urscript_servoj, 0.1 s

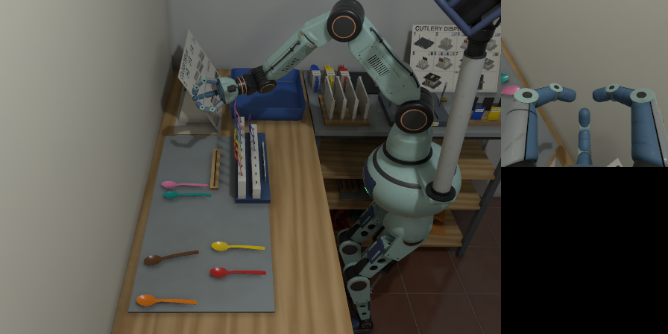R joints 16 33 103 -47 -55 91, 706 -49 1147, 93 35 -11, 36 -81 46, 28, tips 0 -22 132, 19 11 133, -19 11 133. Torso joints 303. Base. Camera 531 1266 1973, -1 -76 -65, -100 0 2
servoj([0.2778, 0.5719, 1.7962, -0.8122, -0.9653, 1.5893])
rq_move(204)
set_thumb([0.000, -0.022, 0.132])
set_index([0.019, 0.011, 0.133])
set_middle([-0.019, 0.011, 0.133])
set_torso([0.303])
set_base([0.000, 0.000, 0.0000])

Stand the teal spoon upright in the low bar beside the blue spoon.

servoj([0.1526, 0.6219, 1.6520, -0.6995, -0.6097, 1.6659])
